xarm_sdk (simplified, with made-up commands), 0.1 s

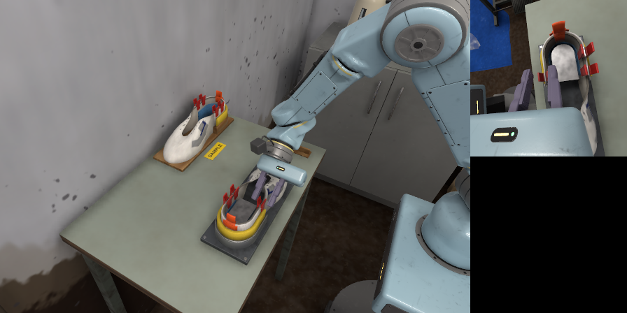R 483 187 108, 0 80 -60, 100 0 -1, 26. Camera 325 630 638, 33 -66 -67, -87 -49 5
arm.set_servo_cartesian([482.7, 187.4, 107.9, -179.5, -52.9, 89.3])
arm.set_gripper_position(303)

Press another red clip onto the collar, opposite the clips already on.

arm.set_servo_cartesian([489.8, 161.1, 133.9, -180.3, -53.0, 83.0])
arm.set_gripper_position(374)
